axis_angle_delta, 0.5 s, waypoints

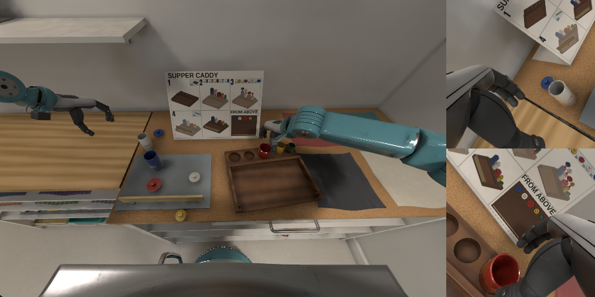R 526 -175 902, -1 0 -100, 97 26 -1, 68, tips 15 5 124, 21 88 125, 4 88 125. L 533 436 992, 0 0 -100, -92 39 0, 62, tips 15 -8 125, 21 -87 126, 4 -84 125. Base. Head 0 52. Camera 143 0 1357, 62 0 -79, 0 -100 0

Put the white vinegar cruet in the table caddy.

right position: -1.9 -5.9 3.6; rotation: -0.01 -0.01 1.00 11.0; gripper: 6.9; thumb: 0.0 -0.1 0.0; index: 0.0 0.0 0.0; middle: 0.0 0.1 0.0
left position: 2.2 -3.5 -2.4; rotation: -0.01 -0.05 1.00 3.9; gripper: 5.8; thumb: 0.0 -0.1 0.0; index: 0.0 0.2 0.0; middle: 0.0 0.0 0.0
base: 0.0 0.0 0.0
head: -0.1 0.0
